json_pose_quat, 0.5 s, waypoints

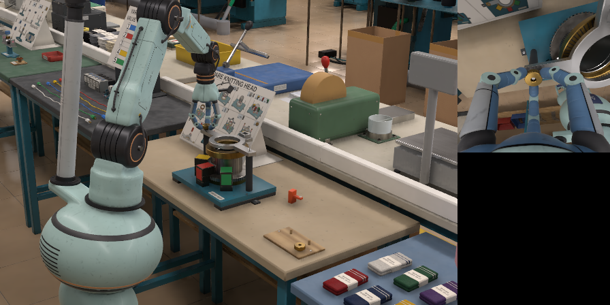R 424 228 182, 0 0 -100, -71 -71 0, 26, tips 0 -21 146, 17 10 146, -18 11 146. Base. Camera -891 -1615 937, 57 74 -35, 79 -61 0
{"arm": {"position": [0.424, 0.228, 0.182], "rotation": [0.002, -0.924, 0.382, -0.001], "gripper": 0.026, "thumb": [0.000, -0.021, 0.146], "index": [0.017, 0.010, 0.146], "middle": [-0.018, 0.011, 0.146]}, "base": [0.000, 0.000, 0.000]}

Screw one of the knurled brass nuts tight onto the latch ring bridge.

{"arm": {"position": [0.424, 0.229, 0.185], "rotation": [0.003, -0.989, -0.146, 0.000], "gripper": 0.034, "thumb": [0.000, -0.025, 0.145], "index": [0.022, 0.013, 0.145], "middle": [-0.022, 0.013, 0.146]}, "base": [0.000, 0.001, 0.000]}
